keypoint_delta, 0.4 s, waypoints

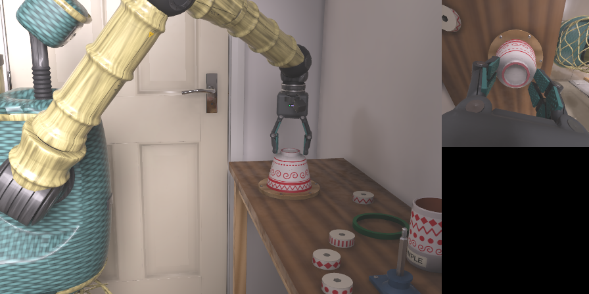R 191 337 1294, 0 100 0, -98 0 17, 69. Camera 459, 0 25 97, 100 0 0

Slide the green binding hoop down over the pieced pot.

R500495499496500501505500499
